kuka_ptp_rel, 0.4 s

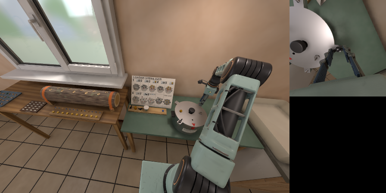R joints 28 52 2 70 -2 58 -92, 586 -275 187, 0 0 -100, 92 -40 0, 40. Torso joints 439. Base. Camera 1 144 797, 70 7 -71, 11 -99 0

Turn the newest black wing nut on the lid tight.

PTP_REL {A1 -6.11, A2 0.56, A3 -10.83, A4 -0.34, A5 10.38, A6 0.52, A7 45.71}
GRIP(34.7)
